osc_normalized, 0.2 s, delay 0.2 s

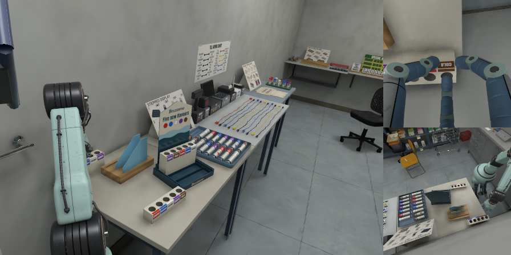R 424 -364 152, 13 0 -99, 60 79 8, 27, tips 0 -21 147, 19 11 146, -19 11 147. Base. Camera -474 348 853, 40 -82 -41, -87 -48 11

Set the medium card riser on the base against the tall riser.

[0.003, -0.001, 0.000, 0.000, 0.000, 0.000, 0.62, 0.000, 0.000, 0.000, 0.000, 0.000, 0.000, 0.000, 0.000, 0.000, 0.000, 0.000, 0.000]
